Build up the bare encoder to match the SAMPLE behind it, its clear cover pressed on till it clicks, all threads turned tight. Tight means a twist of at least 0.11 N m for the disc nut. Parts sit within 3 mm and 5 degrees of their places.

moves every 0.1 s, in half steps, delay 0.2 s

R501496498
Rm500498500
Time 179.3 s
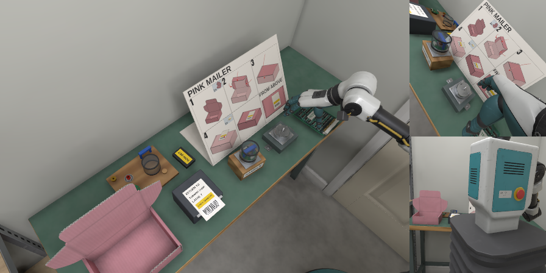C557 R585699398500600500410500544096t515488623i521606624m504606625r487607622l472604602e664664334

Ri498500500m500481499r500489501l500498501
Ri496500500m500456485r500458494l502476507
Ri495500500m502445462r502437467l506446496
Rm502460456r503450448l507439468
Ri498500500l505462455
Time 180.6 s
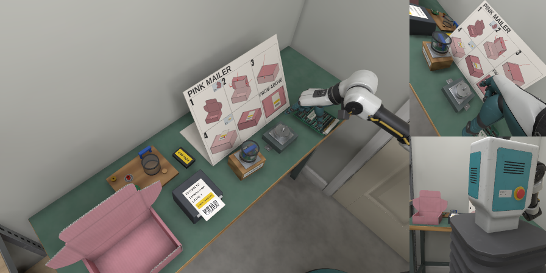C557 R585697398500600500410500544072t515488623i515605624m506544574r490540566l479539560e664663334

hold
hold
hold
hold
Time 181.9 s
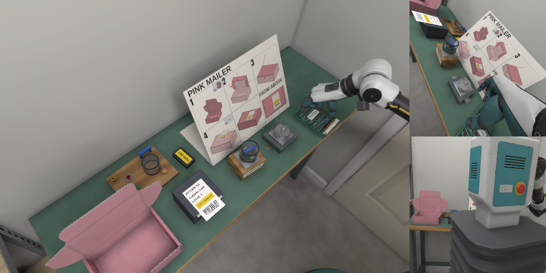C557 R594691396502600496405504530043t515506625i516586626m506544574r490540566l479539560e675654339

R579472476496446482500t500507499i500493499r500499500
R572474478499446480500t499493500i499509500m500500501r500500501l500500501
R560478482500454483500
R550484487501462485500
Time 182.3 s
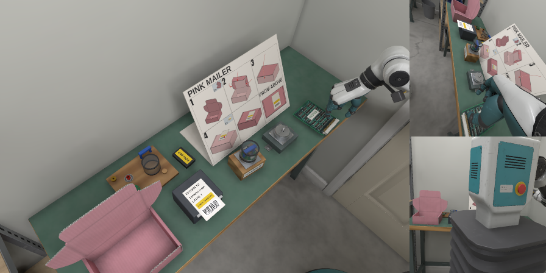C557 R611686392515599496401515495029t515516624i516576625m507543574r490540566l479539559e689641346

R535488492500474489500
R521492495498482493500
R510494497
R503496497501498498500
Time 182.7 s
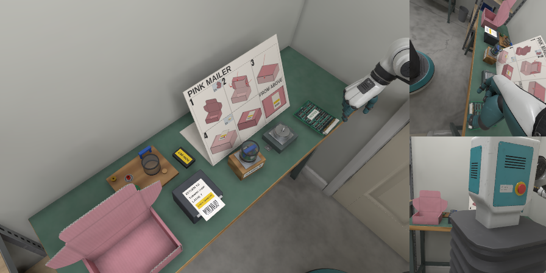C557 R622683390525597502408524468036t515512624i515582625m507544574r490540566l479539559e693635349

hold
hold
hold
hold
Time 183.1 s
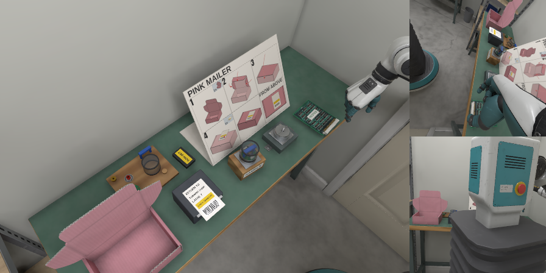C557 R624683390527596503410526465036t515512624i515582625m507544574r490540566l479539559e693635349

hold
R498494495
hold
hold
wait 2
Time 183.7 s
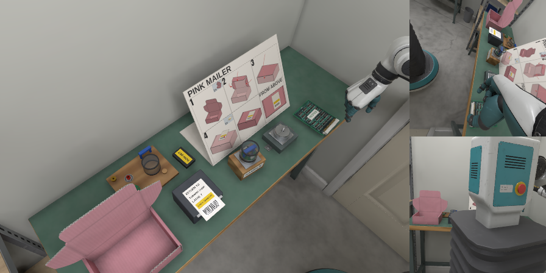C557 R623683390527596503410526465036t515512624i515582625m507544574r490540566l479539559e693635349

B502500502
B507500507
R499498497 B512501512
B516501517
B521502521
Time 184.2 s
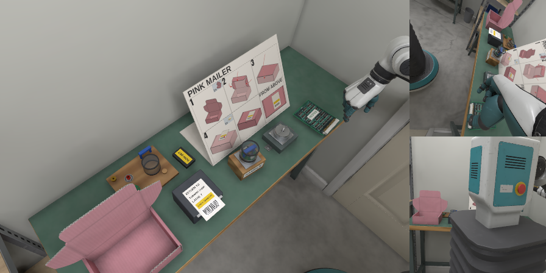C557 R620682390526596504410526464036t515512624i515582625m507544574r490540566l479539559e691635350

B526502526
B529503530
B533503535
B537503538
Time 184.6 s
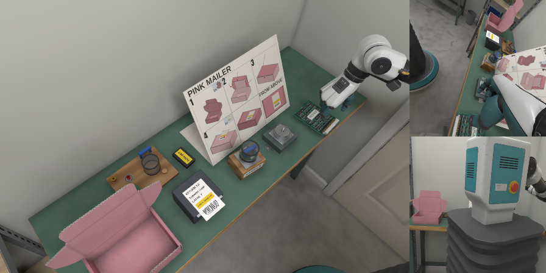C557 R600683391526596505413526458036t515512624i515582625m507544574r490540566l479539559e675635355

B540503541
B543504545
B545505547
B547505549
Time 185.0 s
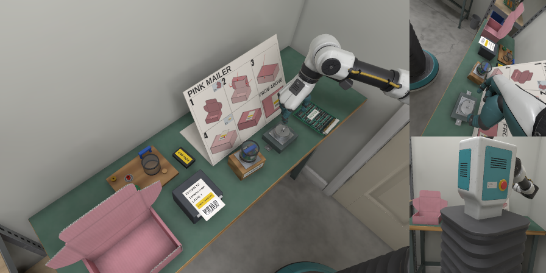C557 R567683389525596508419526448036t515512624i515582625m507544574r490540566l479539559e647634362

B550505552
B551506553
B552506553
B552505554
